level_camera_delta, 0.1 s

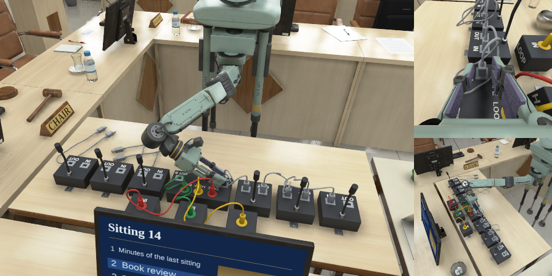R 50 748 798, 83 53 -17, -19 -3 -98, 32. Base. Camera 827, 1 60 80, 100 -1 0

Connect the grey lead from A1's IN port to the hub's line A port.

R488491503500500501500 B500500500
